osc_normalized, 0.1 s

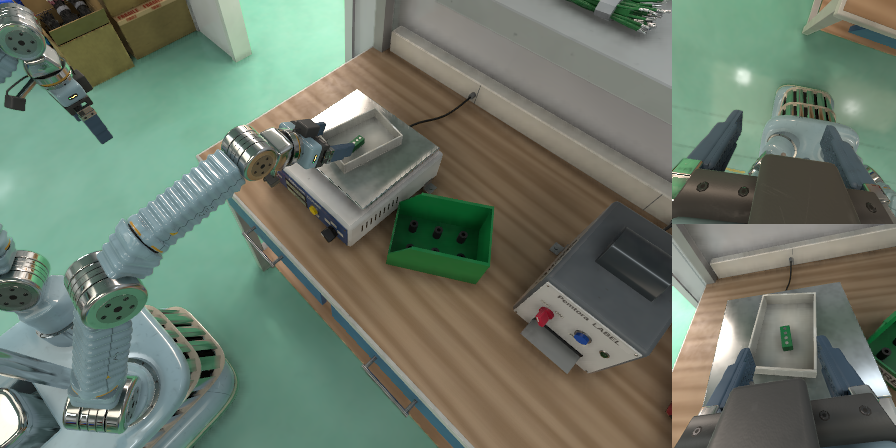R 743 -241 194, 86 -5 -52, -5 -100 0, 75. L 425 203 186, 0 0 -100, 0 -100 0, 94. Camera 343 -639 806, 36 36 -86, 67 -74 -3

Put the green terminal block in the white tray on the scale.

[-0.094, 0.004, 0.020, 0.000, 0.000, 0.000, -0.58, -0.002, 0.001, 0.001, 0.000, 0.000, 0.000, -1.00]
